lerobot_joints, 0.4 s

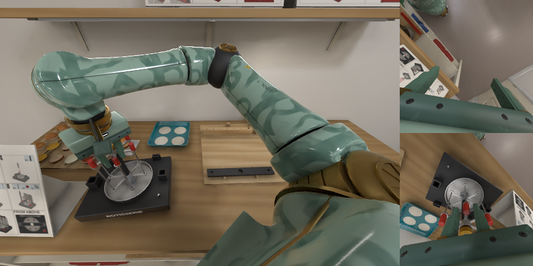R joints 111 19 -92 102 131 -105 103, 443 -29 1146, 14 4 -99, -21 98 0, 28. L joints 124 63 -95 50 149 -151 49, 450 601 1245, 0 0 -100, -1 100 0, 110. Torso joints 380. Base. Head -40 40. Camera 117 -55 1427, 59 -50 -64, -65 -76 0
{"right_j1.pos": 111.3, "right_j2.pos": 19.4, "right_j3.pos": -92.3, "right_j4.pos": 101.7, "right_j5.pos": 130.7, "right_j6.pos": -105.0, "right_j7.pos": 103.1, "right_grip.pos": 26, "left_j1.pos": 123.7, "left_j2.pos": 62.9, "left_j3.pos": -95.2, "left_j4.pos": 49.9, "left_j5.pos": 148.8, "left_j6.pos": -150.9, "left_j7.pos": 48.6, "left_grip.pos": 100, "t1.pos": 380.5, "forward.pos": 0.0, "left.pos": 0.0, "turn_left.pos": 0.0, "pan.pos": -40.2, "tilt.pos": 39.7}

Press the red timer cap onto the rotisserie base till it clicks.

{"right_j1.pos": 116.1, "right_j2.pos": 25.1, "right_j3.pos": -91.7, "right_j4.pos": 106.2, "right_j5.pos": 136.5, "right_j6.pos": -107.1, "right_j7.pos": 103.0, "right_grip.pos": 26, "left_j1.pos": 123.8, "left_j2.pos": 62.9, "left_j3.pos": -95.3, "left_j4.pos": 50.1, "left_j5.pos": 148.9, "left_j6.pos": -151.0, "left_j7.pos": 48.9, "left_grip.pos": 100, "t1.pos": 380.5, "forward.pos": 0.0, "left.pos": -0.1, "turn_left.pos": 0.0, "pan.pos": -40.2, "tilt.pos": 39.7}
